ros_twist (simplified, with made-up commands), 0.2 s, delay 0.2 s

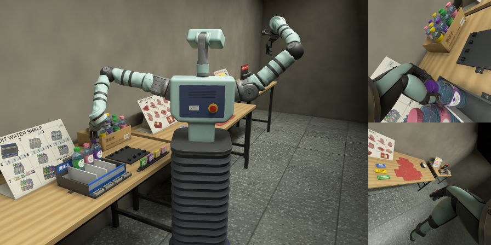R 381 -409 612, 0 0 -100, 100 0 0, 81, tips 13 -10 103, 18 89 104, 3 90 105. L -57 583 158, 1 1 -100, -73 -68 -1, 22, tips 13 -19 105, 18 -54 106, 3 -52 106. Base. Camera -1565 -8 759, 95 6 -30, 7 -100 0

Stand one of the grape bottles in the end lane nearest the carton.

right_twist: {linear: {x: 0.000, y: 0.000, z: 0.000}, angular: {x: 0.00, y: 0.00, z: 0.00}}
right_gripper: {position: 0.081}
right_thumb: {thumb_x: 0.000, thumb_y: 0.000, thumb_z: 0.000}
right_index: {index_x: 0.000, index_y: 0.000, index_z: 0.000}
right_middle: {middle_x: 0.000, middle_y: 0.000, middle_z: 0.000}
left_twist: {linear: {x: 0.002, y: 0.001, z: 0.031}, angular: {x: 0.00, y: 0.00, z: -0.02}}
left_gripper: {position: 0.032}
left_thumb: {thumb_x: 0.000, thumb_y: 0.022, thumb_z: -0.002}
left_index: {index_x: -0.002, index_y: -0.032, index_z: -0.002}
left_middle: {middle_x: 0.000, middle_y: -0.032, middle_z: -0.002}
cmd_vel: {linear: {x: 0.000, y: 0.000}, angular: {z: 0.00}}
